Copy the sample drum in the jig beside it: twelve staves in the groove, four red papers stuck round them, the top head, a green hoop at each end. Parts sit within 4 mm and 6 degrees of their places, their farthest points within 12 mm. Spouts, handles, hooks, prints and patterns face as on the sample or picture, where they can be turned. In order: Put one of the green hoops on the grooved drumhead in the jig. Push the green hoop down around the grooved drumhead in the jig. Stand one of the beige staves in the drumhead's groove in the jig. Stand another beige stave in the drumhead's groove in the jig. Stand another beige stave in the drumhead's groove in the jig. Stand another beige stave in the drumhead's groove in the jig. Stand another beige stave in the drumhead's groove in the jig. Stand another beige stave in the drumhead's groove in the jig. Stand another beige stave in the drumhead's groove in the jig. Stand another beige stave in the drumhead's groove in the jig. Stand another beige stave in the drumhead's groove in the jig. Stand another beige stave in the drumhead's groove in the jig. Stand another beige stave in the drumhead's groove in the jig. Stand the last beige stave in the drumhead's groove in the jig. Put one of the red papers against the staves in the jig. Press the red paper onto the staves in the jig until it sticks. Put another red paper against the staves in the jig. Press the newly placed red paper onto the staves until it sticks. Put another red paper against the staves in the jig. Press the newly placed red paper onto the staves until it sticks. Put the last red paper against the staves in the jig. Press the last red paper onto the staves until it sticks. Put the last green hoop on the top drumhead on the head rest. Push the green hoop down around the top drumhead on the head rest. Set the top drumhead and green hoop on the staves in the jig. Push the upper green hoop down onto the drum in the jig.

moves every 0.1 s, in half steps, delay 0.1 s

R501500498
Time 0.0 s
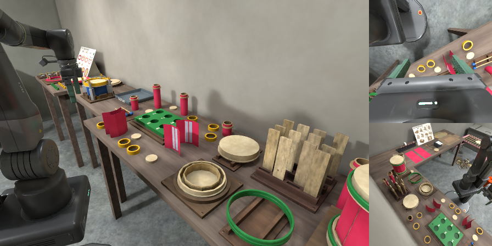C527 R380578462500600500472500596110e379490374

R501494498
R502482499e500484500
R502468501e499466502
R500456500e500456500
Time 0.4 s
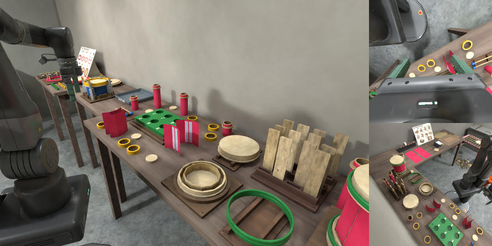C527 R381575462500600500472500596110e380489374

R501446498e501458496
R501450498e501458496
R502458499e500458500
R502460499e499458502
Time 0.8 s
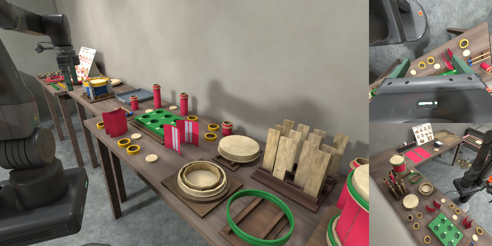C527 R380564462500600500472500596110e380480374

R501458498e500458500
R501458498e500458500
R501464498e499458502
R502476501e498462506
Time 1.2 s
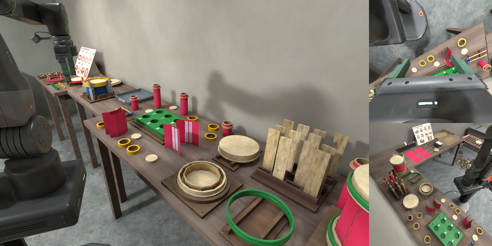C527 R380555462500600500472500596110e380471374

R502490501e499480504
hold
R501498498
hold
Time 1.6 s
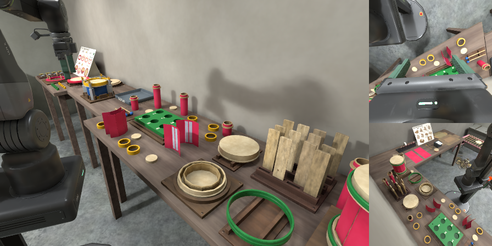C527 R381554462500600500472500596110e379466375

hold
R531498486
R563496470
R590494453
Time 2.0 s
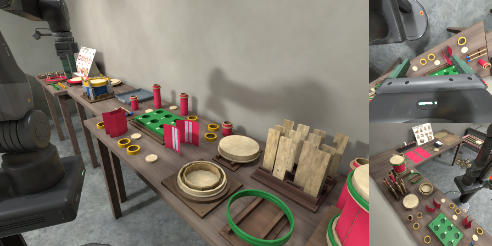C527 R385553461500600500472500596110e379466373

R606492443
R610492434
R606492426
R600492418
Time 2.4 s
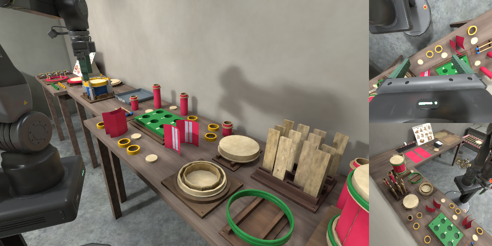C527 R407552448499600500472500596110e377467366

R595492413
R589494405
R581494398
R572492392
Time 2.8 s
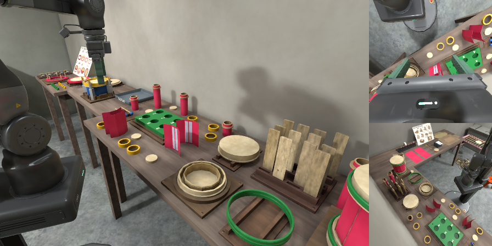C527 R427550429499600501472499596110e369468362

R563492387
R554492382
R547494380
R537494375
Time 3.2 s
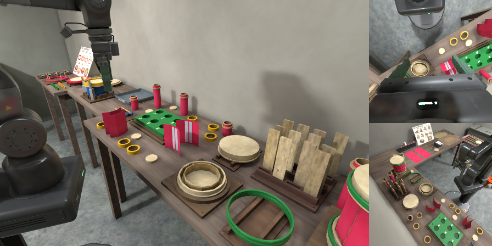C527 R440549404499600501472499596110e359468365

R529494375
R524494378
R522494386
R516496407
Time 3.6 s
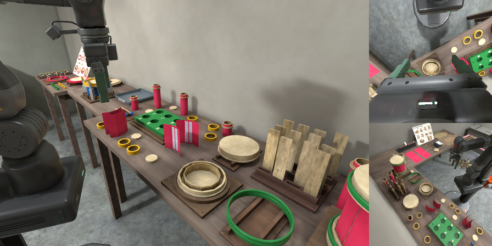C527 R446547378500600501472499596110e355468374

R510496434
R505498466
R503500488
hold
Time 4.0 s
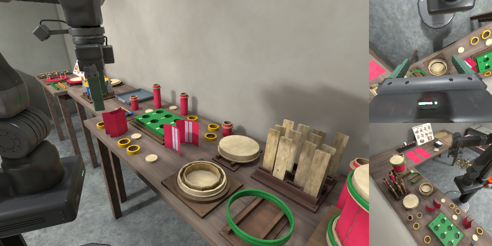C527 R447547366500600501472499596110e358468379

hold
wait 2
B501498501
B504492506
B509484512
